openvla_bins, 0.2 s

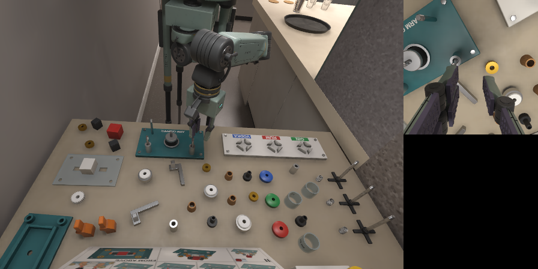R -2 -7 602, -10 68 73, 87 41 -27, 29. Base. Camera 571, 9 -68 -73

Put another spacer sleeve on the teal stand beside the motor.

170 133 127 128 126 127 69 128 128 128
